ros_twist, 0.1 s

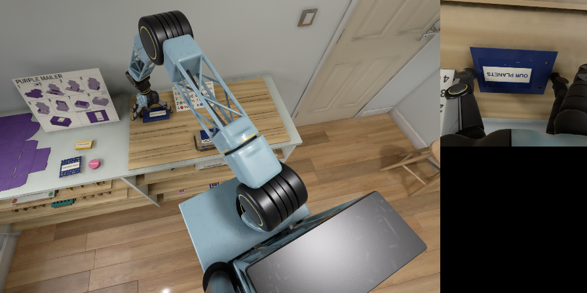R 834 200 32, 1 0 -100, 25 97 0, 152, tips 0 -92 175, 30 125 157, 0 91 178, -30 124 157. Camera -1 174 939, 44 -21 -87, -44 -90 0

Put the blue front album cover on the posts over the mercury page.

twist: {linear: {x: 0.000, y: 0.000, z: 0.000}, angular: {x: 0.00, y: 0.00, z: 0.00}}
gripper: {position: 0.139}
thumb: {thumb_x: 0.000, thumb_y: 0.010, thumb_z: -0.001}
index: {index_x: 0.000, index_y: 0.000, index_z: 0.000}
middle: {middle_x: 0.000, middle_y: -0.011, middle_z: -0.002}
ring: {ring_x: 0.000, ring_y: 0.000, ring_z: 0.000}
